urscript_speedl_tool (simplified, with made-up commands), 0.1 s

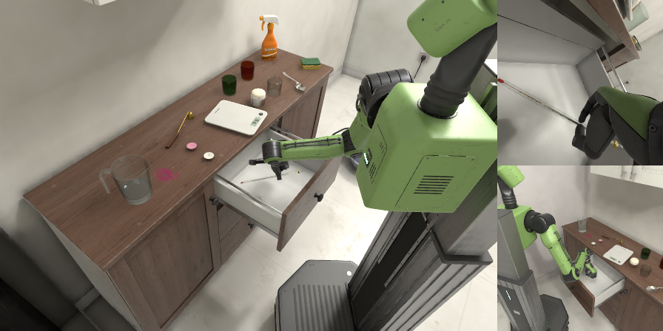R 151 965 888, 27 95 -16, 16 12 98, 0, tips 18 35 106, 19 55 108, 6 45 64, -10 43 57. Camera 1625, 1 71 70, 100 -2 0

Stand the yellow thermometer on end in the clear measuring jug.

speedl(in_tool([-0.009, 0.027, -0.160, -0.23, -0.10, -0.66]), a=5)
rq_move(255)
set_thumb([0.000, 0.000, 0.000])
set_index([0.000, 0.000, 0.000])
set_middle([0.000, 0.000, 0.000])
set_ring([0.000, 0.000, 0.000])
